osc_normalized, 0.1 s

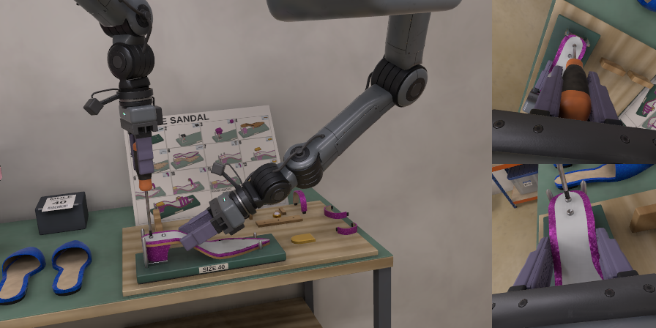R 411 41 78, 55 70 -45, 79 -62 0, 54. L 454 99 241, 0 0 -100, 94 -35 0, 30. Base. Camera -415 716 504, 67 -70 -25, -74 -67 -7

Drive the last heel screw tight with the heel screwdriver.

[0.000, 0.000, 0.000, 0.000, 0.000, 0.000, -0.06, 0.001, 0.003, 0.000, 0.000, 0.005, -0.320, 0.47, 0.000, 0.000, 0.000]
